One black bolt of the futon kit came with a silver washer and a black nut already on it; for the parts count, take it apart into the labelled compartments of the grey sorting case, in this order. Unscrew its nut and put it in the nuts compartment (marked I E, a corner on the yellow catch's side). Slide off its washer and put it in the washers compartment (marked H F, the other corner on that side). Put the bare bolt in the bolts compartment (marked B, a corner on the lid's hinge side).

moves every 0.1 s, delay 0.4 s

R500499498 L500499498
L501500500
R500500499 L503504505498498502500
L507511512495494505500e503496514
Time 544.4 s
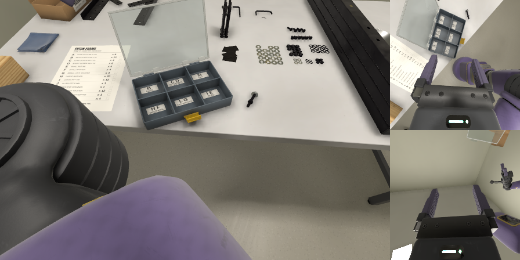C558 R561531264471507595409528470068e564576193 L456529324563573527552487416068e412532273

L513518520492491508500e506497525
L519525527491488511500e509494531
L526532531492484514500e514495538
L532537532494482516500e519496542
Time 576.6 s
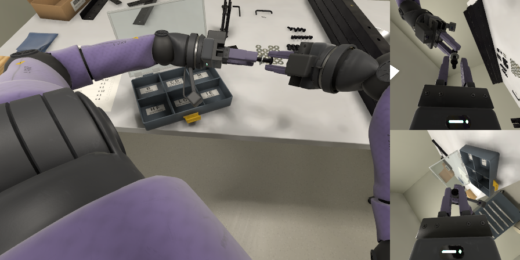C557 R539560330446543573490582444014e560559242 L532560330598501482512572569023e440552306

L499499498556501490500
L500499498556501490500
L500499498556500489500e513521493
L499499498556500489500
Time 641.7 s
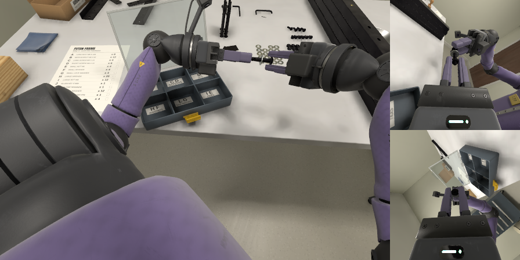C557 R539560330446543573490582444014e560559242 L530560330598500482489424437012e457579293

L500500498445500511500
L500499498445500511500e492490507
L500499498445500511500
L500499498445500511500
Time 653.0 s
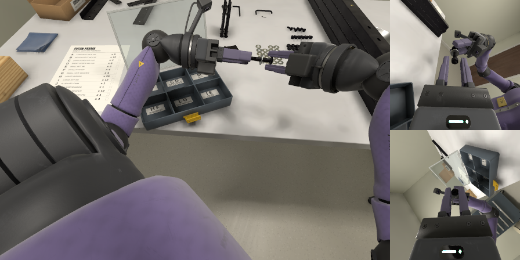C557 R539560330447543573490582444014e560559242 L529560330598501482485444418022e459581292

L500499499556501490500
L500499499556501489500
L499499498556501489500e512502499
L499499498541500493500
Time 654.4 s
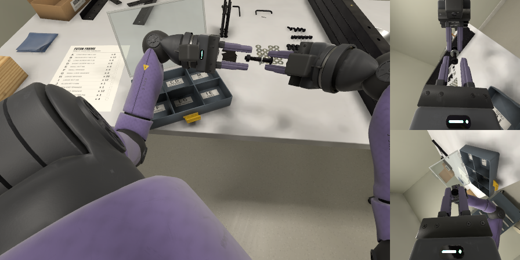C557 R539560330447543573490582444014e560559242 L529560330598501482491589456013e467583291

L500499498500500500490
hold
hold
L500499498495500501500
L499499498474500505500
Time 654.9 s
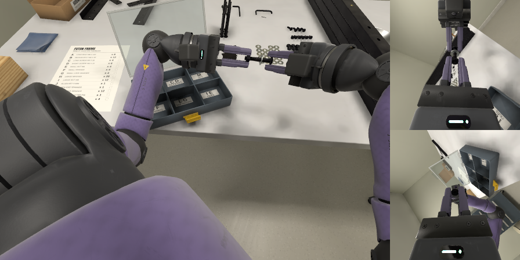C557 R539560330446543573490582444014e560559242 L529560330598501482491589455012e467583291

L499499498454500509500
L500499498446499510500
L500499498445499510500
L499499498445500510500e496498503
L499500498445500510500
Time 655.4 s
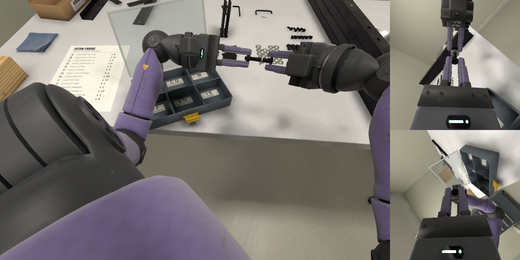C557 R539560330446543573490582444014e560559242 L529560330598501482486566426012e465583291

L500500498445499511500
L500499498444500511500
L499499498444500510500
L499499498445500511500
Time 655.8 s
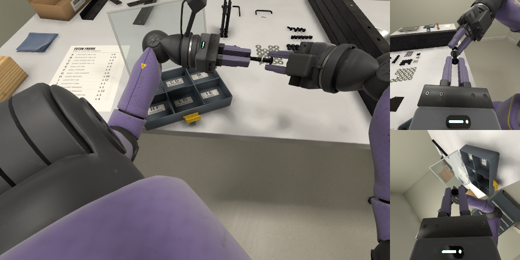C557 R539560330446543573490582444014e560559242 L529560330598500482482486403012e462582291

L500499498445500511500
L500499498445500511500e493494505
L499499498445500511500
L499499498444499511500
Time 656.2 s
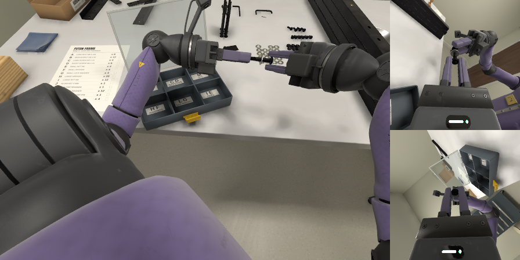C557 R539560330446543573490582444014e560559242 L529559330598500482491415448012e457579293

L499499498445499511500
L500500498445500510500
L500500498445500510500
L500499498445500511500e492488508
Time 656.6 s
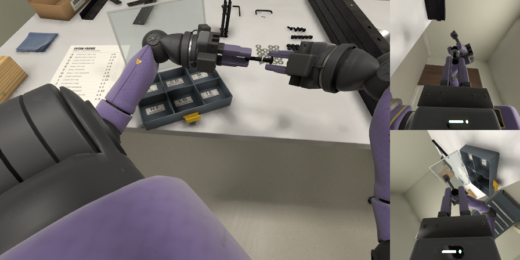C557 R539560330446543573490582444014e560559242 L529559330598501482506405530012e452576294

L499499498445500511500
L499499498444500511500
L499499498445500510500
L500499498445500510500
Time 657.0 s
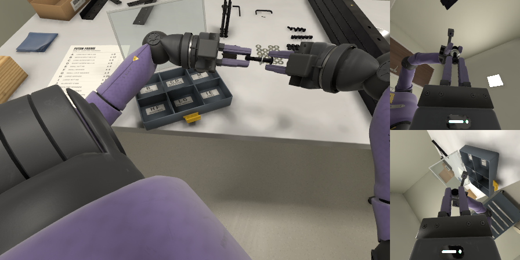C557 R539560330447543573490582444014e560559242 L529560330598500483515452586012e447572296

L500499498445500510500
L499499498450501509500
L499499498471501506500
L500499498491500502500
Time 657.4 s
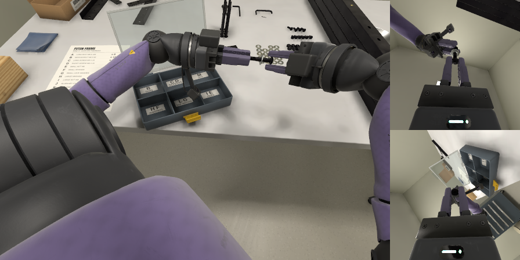C557 R539560330447543573490582444014e560559242 L529560330599500483515545588012e442564300

hold
hold
L499499498501500500510
hold
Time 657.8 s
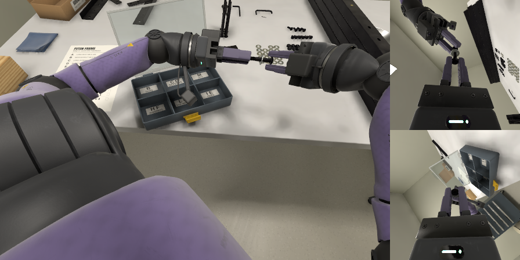C557 R539560330447543573490582444014e560559242 L529560331598501482510582557012e440559302

hold
hold
L500499498505500499500e504505500
L500499498526501496500
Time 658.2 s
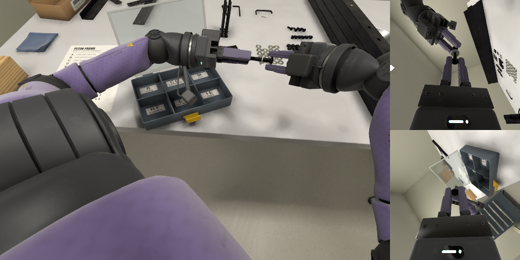C557 R539560330447543573490582444014e560559242 L529560330598501482510582557022e440559302

L499499498547501492500
L499499498555500490500
L500499498556500489500
L500499498556501489500e515519494
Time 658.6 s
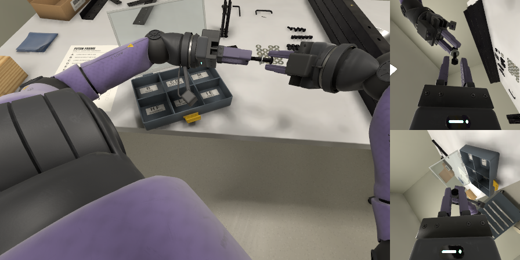C557 R539560330447543573490582444014e560559242 L529560330598501482512570570022e441561301

L499499498555500490500
L499498498556500490500
L500498498556500490500
L500499499556501490500
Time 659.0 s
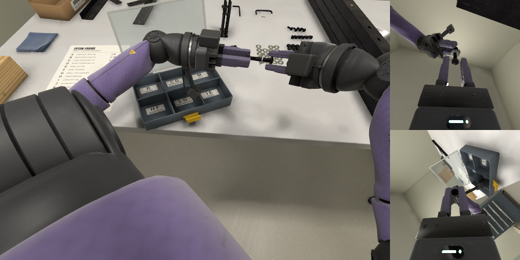C557 R539560330447543573490582444014e560559242 L529560330598501482518481596022e445569298

L500499499556501490500
L500499498556500489500e517511496
L500499498556500489500
L500499498556501490500
